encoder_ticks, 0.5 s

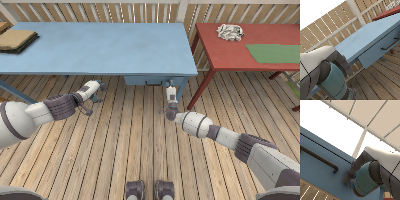R joints 53 32 -72 77 -93 -69 137, 778 -140 711, 97 3 -23, 23 0 97, 0, tips 17 55 149, 31 59 152, 5 64 152. L joints 46 77 -53 132 3 -42 74, 583 286 838, 33 -8 -94, -92 20 -34, 43, tips 22 -26 153, 30 -89 154, 6 -90 154. Torso joints 450. Base. Head 0 58. Camera 198 0 1392, 53 0 -85, 0 -100 0
2651,2412,1234,2922,987,1264,3603,0,17,55,149,31,59,152,5,64,152,2577,2927,1445,3550,2080,1573,2888,43,22,-26,153,30,-89,154,6,-90,154,450,0,0,2048,2049,2708

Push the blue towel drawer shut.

2666,2394,1237,2883,983,1270,3622,0,18,47,150,33,67,156,4,68,155,2577,2926,1444,3549,2081,1573,2888,43,21,-26,153,30,-90,154,6,-90,155,451,0,0,2048,2049,2708
